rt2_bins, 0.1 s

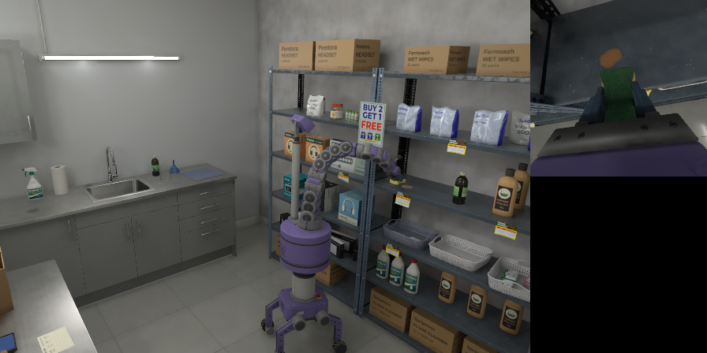R 612 -88 1248, 67 25 -69, 35 -94 0, 46. Base. Camera -876 -2172 2003, 25 92 -30, 96 -26 0

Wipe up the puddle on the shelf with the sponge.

0 144 129 123 128 128 128 133 128 128 128
